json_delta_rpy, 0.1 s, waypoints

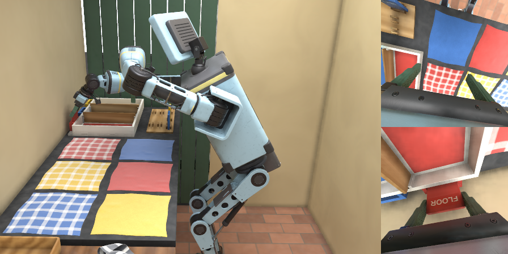R 797 -244 905, 53 -1 -85, 0 100 -1, 79. L 431 -30 1066, 0 0 -100, 0 100 0, 110. Base. Camera 201 1653 1569, -2 -93 -36, -100 1 3

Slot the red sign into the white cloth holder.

{"right": {"position": {"x": 0.0, "y": 0.0, "z": -10.0}, "rotation": {"roll": 0.6, "pitch": -0.3, "yaw": 0.0}, "grip": 0.63}, "left": {"position": {"x": -0.1, "y": 0.0, "z": 0.1}}, "base": {"forward": 0.0, "left": -0.2, "turn_left": 0.0}}
